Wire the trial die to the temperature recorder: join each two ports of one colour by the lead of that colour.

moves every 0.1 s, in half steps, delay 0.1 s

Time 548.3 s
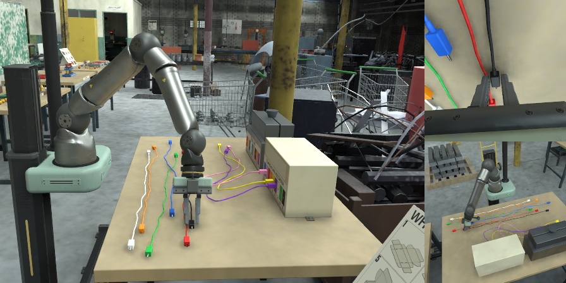C516 R488632499502592461600500506018e446514570

R500500500
hold
hold
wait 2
R502488501
R507472502500498500500
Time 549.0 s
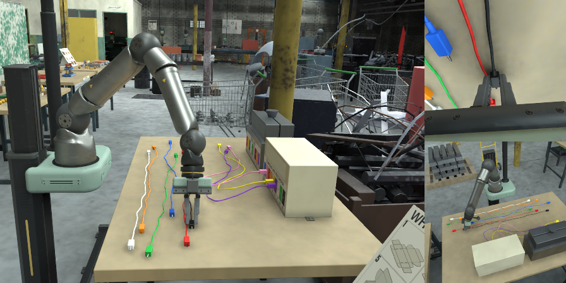C516 R488631499502592461600500506013e445513570

R509450504500488500500
R514436507500474500500
R528438513500462500500
R546450519500452500500
R558466524500448500500
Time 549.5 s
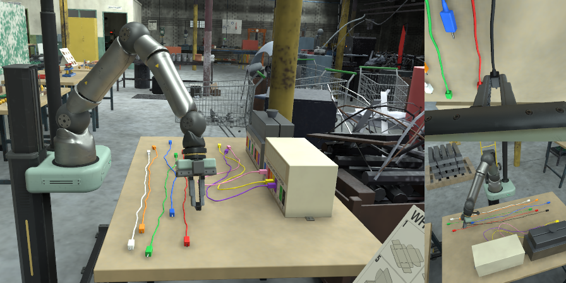C516 R495616502513592463594501533013e435505570

R563476527502448499500
R568484529502448499500
R568490529500448500500
R566494530499448498500
R568494529501448498500
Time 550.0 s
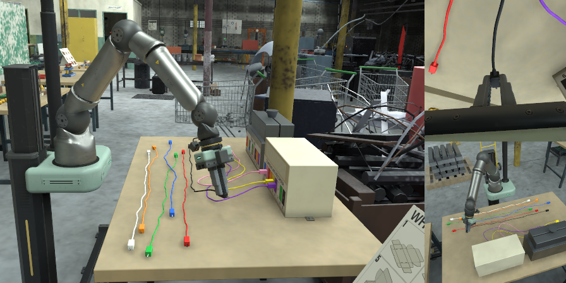C516 R514612510529592474566500575013e432505561

R568496529502448499500
R568500529500448500500
R568502529500448500500
R567504528500448500500
R567506526499450498500
